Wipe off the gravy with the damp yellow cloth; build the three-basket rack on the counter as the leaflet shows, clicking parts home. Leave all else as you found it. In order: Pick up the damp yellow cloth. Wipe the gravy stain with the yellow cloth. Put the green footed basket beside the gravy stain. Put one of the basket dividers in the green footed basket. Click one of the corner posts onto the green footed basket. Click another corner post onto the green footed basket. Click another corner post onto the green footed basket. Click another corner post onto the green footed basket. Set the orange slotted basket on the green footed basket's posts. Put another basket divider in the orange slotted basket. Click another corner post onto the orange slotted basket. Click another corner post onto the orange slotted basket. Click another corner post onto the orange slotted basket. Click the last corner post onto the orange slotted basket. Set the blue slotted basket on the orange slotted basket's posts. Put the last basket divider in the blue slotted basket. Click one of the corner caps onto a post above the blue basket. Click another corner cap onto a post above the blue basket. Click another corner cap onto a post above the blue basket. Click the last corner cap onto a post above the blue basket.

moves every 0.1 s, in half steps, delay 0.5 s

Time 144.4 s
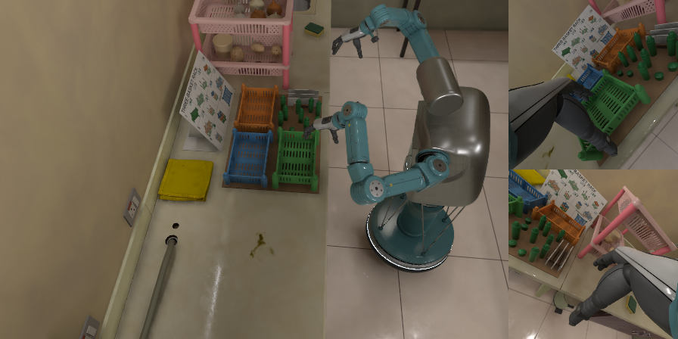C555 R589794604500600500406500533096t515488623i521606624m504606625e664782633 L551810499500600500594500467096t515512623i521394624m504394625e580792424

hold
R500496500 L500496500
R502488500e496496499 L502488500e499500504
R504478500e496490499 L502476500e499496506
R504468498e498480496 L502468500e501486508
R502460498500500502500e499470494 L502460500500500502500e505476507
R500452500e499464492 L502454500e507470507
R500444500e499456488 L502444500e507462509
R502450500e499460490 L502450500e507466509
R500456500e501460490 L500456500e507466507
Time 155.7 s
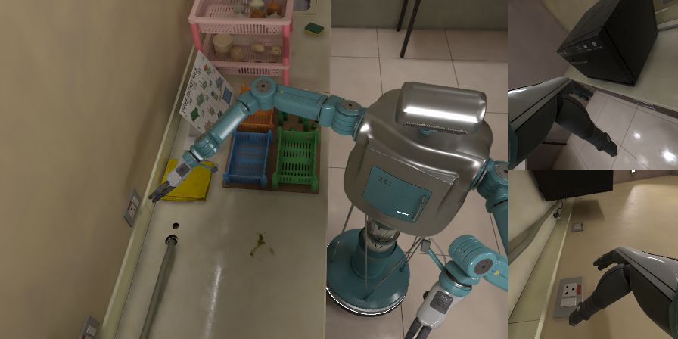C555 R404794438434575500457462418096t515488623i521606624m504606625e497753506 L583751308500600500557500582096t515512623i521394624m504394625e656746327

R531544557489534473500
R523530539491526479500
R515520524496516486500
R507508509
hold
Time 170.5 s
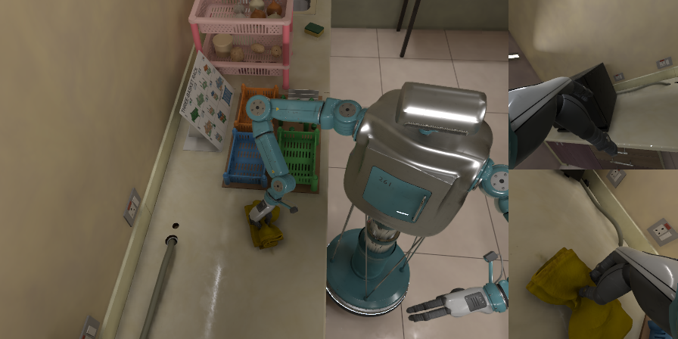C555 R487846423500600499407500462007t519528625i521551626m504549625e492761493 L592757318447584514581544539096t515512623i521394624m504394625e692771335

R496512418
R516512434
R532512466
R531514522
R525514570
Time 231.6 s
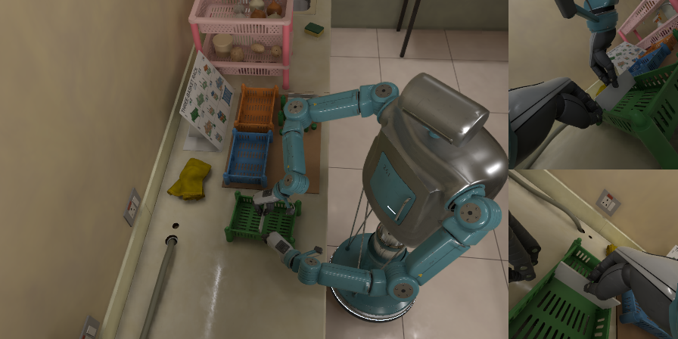C555 R489829427492599491403495524000t515539624i521551626m503552626e526773497 L495831399464581546563558448000t514459624i521451625m504452625e595807350

L545414442505484489500e542466434
R500512504m502486492 L548412452505484489500e545462436
L551412457505482489500m500499500
L551410459507482489500
Rm503485491 L551408459507482489500
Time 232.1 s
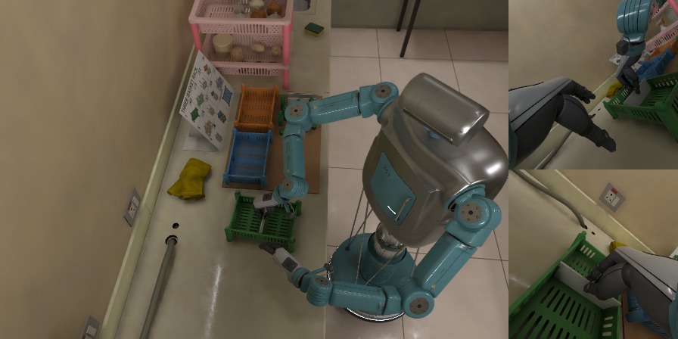C555 R489836427493599492403495524000t515539624i520550625m502551625e527776497 L500815377464581546564557449094t515509624i522401626m504400627e601802335

L551408459507482489500
L551408459507482489500
Rm501486492 L549408460507482489500
L550412462504484487500
Rm500487493 L546418464505486489500
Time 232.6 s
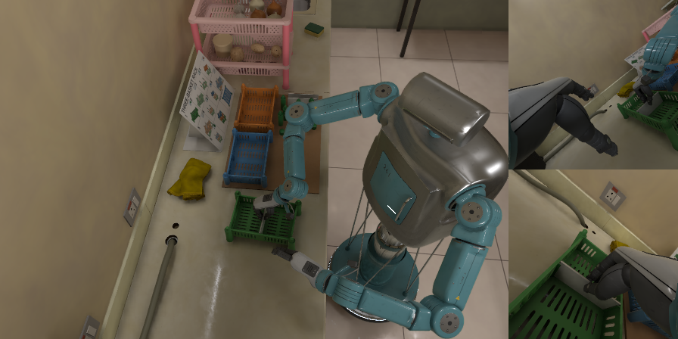C555 R489837427493599491403495524000t515539624i521551625m502551625e528777497 L513791364464583543576553463096t516512623i521398625m504393625e613792319

Rm499489494 L535436472505488491500
L524456479503492494500
L511478489502496498500
hold
L498502500500500500500
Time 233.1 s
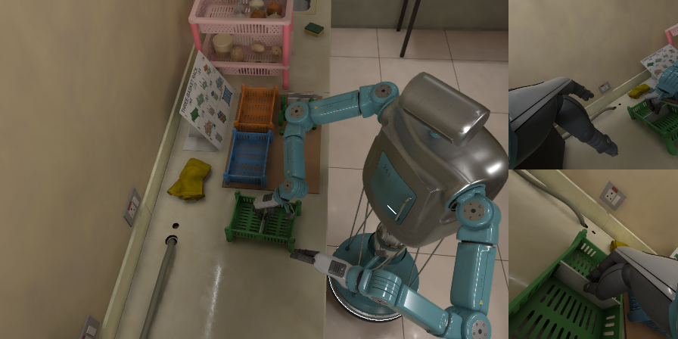C555 R489837427493599492403495524000t516539624i521551625m506551625e528777497 L527767353465584542586546479096t516513623i521398625m504393625e621779309

hold
hold
hold
hold
hold
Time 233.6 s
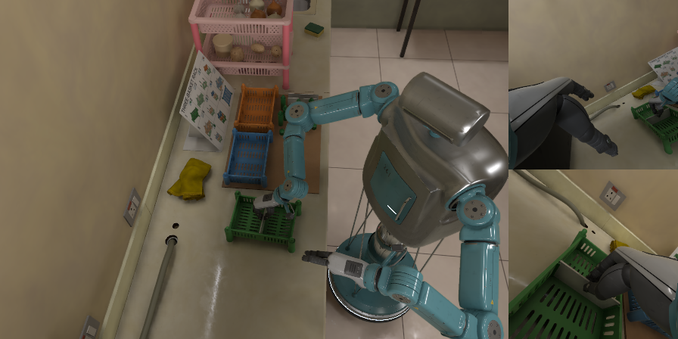C555 R489837427493599492403495524000t516539624i521551625m508552625e528777497 L534757349466584541589543486096t516513623i521398625m504393625e624773306

L496500500
L494500499
hold
hold
L498502500
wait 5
Rt508539477m497488494
hold
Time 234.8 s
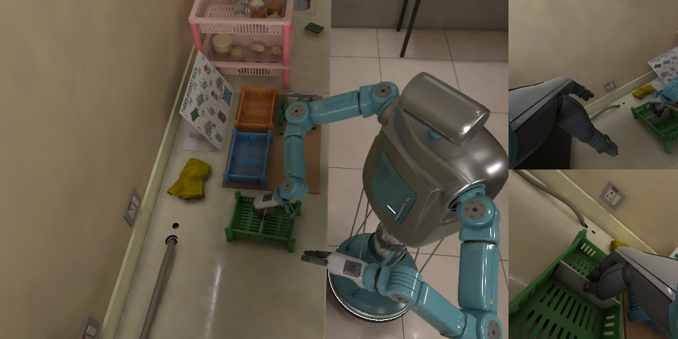C555 R489837427493599492403495524000t516539624i521551626m508552625e528777497 L533757349466584541589543485096t516513623i521398625m504393625e624773306

hold
R500512502
Ri498472484m500487492
hold
hold
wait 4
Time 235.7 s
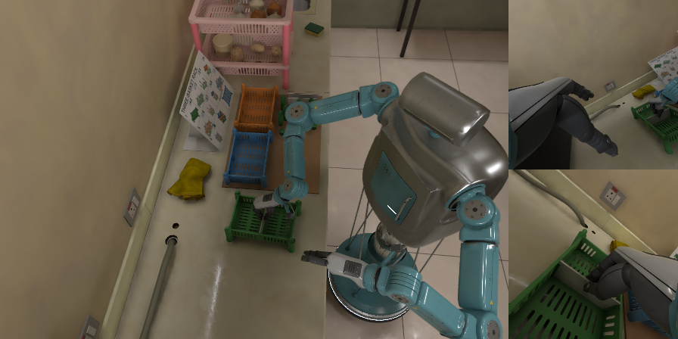C555 R489837427493599492403495524000t516539624i521551626m504552625e528777497 L533757349466584541589543485096t516513623i521398625m504393625e624773306

hold
hold
hold
hold
hold
Rt508539477m504486492
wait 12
R500506504t504525489i499482492m502491495
R500502502t501505499i500497499m501498499
Rt500499500i500501500m500501500
Rt501499500i500501500m500501500
Rt501499499i500502499m500502499
Rt500498499i500502499m500502499
Rt500493500i500510500m500509500
Rt500492500i500510500m501509500
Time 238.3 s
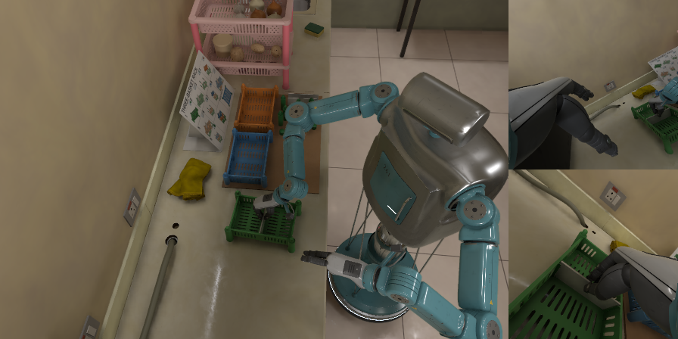C555 R489837427493599492403495524000t514538624i520551626m502552625e528776497 L533757349466584541589543485096t516513623i521397625m504393625e624773306

Rt500496500i501507500m502506500
Rt500500501i501502500m502502500
hold
hold
Rt500501500
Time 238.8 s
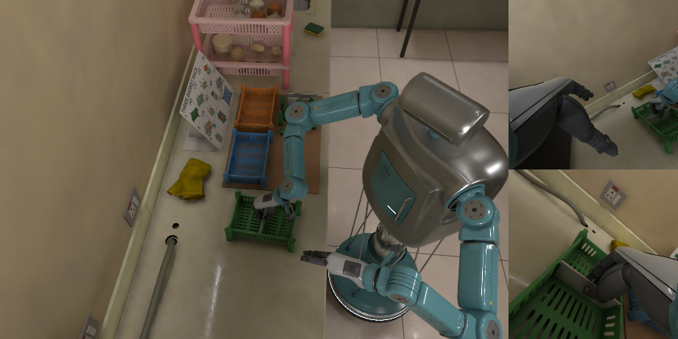C555 R489837427493599492403495524007t515534624i520556625m502557625e528777497 L533757349466584541589543485096t516513623i521397625m504393625e624773306

R500498500
hold
hold
hold
hold
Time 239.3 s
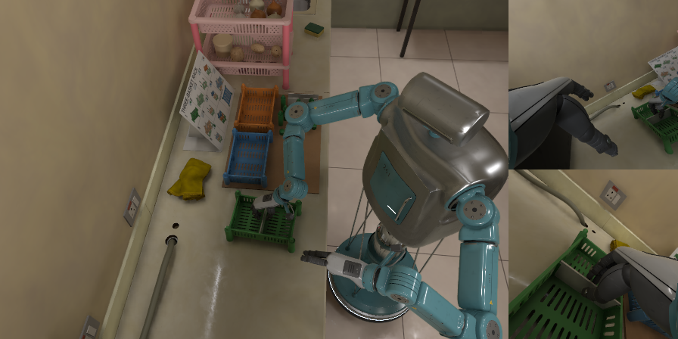C555 R489837427493599492403495524017t515531625i521563625m504563625e528777497 L533757349466584541589543485096t516513623i521397625m504393625e624773306

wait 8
R500498502
R501482508
R502464518e495476521
R504456548
R508458578t500497500i500503500m500503500
R510468599502500498500t500492500i500508500m500508500
R513478605t500491500i500509500m500509500
R517484607502500498500e534470599
